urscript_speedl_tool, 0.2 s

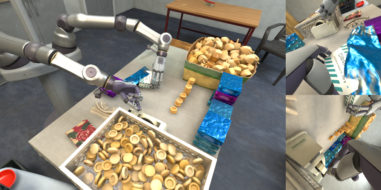R 4 526 453, 59 27 -76, 71 27 65, 0, tips 17 43 137, 23 55 138, 6 33 90, -11 28 71. L 89 628 780, -17 99 -3, 6 4 100, 106, tips 17 19 131, 29 -125 132, 6 -121 134, -18 -118 133. Camera 657, 3 70 71, 100 -4 0

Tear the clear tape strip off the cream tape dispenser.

speedl(in_tool([-0.054, 0.004, 0.008, -0.20, -0.37, 0.06]), a=5) # right
rq_move(255) # right
set_thumb([0.000, 0.000, 0.000]) # right
set_index([0.000, 0.000, 0.000]) # right
set_middle([0.000, 0.001, -0.007]) # right
set_ring([0.000, 0.000, 0.000]) # right
speedl(in_tool([0.000, 0.000, 0.000, 0.00, 0.00, 0.00]), a=5) # left
rq_move(0) # left
set_thumb([0.000, 0.000, 0.000]) # left
set_index([0.000, 0.000, 0.000]) # left
set_middle([0.000, 0.000, 0.000]) # left
set_ring([0.000, 0.000, 0.000]) # left
